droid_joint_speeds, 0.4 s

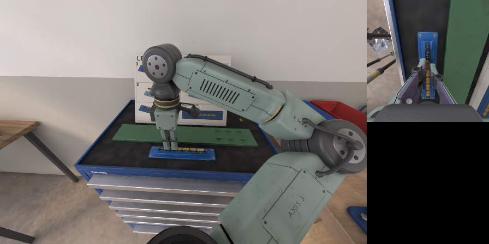R joints 62 109 -52 123 128 -108 -11, 526 34 50, 0 0 -100, 100 -8 0, 7. Torso joints 569. Base. Head -1 37. Camera 243 -2 353, 80 -2 -60, -2 -100 0

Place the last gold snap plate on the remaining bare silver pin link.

[0.44, 0.03, -0.03, -0.15, -0.08, -0.06, 0.31, 0.84, 0.001, 0.000, 0.000, 0.000, 0.00, 0.00]
